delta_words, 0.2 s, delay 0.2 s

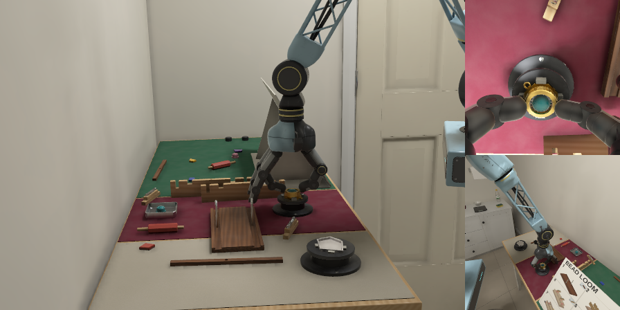R 130 417 1265, 0 100 -1, -100 0 -1, 30, tips 0 -30 158, 30 96 176, 0 24 159, -30 96 176. Base. Camera 468, -1 25 97, 100 4 0

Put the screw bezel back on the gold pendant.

R right 1 down 1 ccw 17 open 13t500496500i500511494m500508501r500511494 B500500500
